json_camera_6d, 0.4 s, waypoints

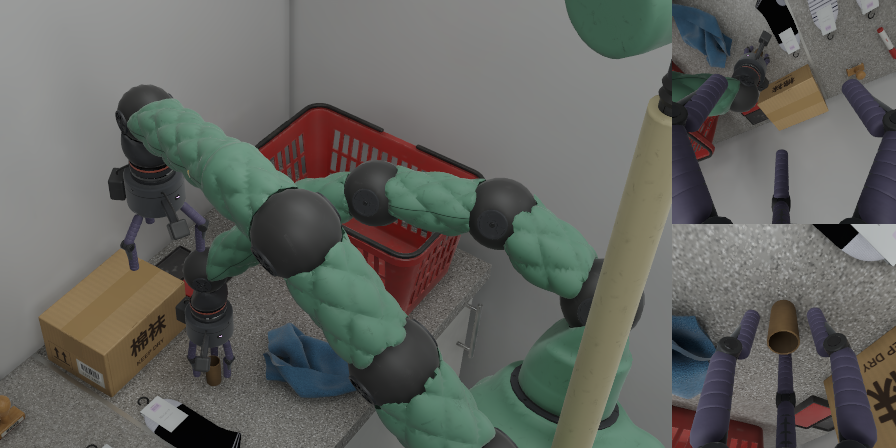R -225 256 1893, -3 74 67, -87 31 -39, 50. L -258 33 1537, -3 74 67, -58 54 -61, 102. Camera 1517, 3 -74 -67
{"right": {"position": [-0.225, 0.256, 1.893], "rotation": [0.498, 0.597, -0.630, -0.867, 0.314, -0.387], "gripper": 0.050}, "left": {"position": [-0.258, 0.033, 1.537], "rotation": [0.815, 0.408, -0.411, -0.578, 0.537, -0.614], "gripper": 0.102}}

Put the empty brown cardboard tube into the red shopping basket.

{"right": {"position": [-0.225, 0.270, 1.905], "rotation": [0.497, 0.598, -0.629, -0.867, 0.314, -0.387], "gripper": 0.051}, "left": {"position": [-0.258, 0.033, 1.537], "rotation": [0.815, 0.408, -0.410, -0.578, 0.537, -0.615], "gripper": 0.102}}
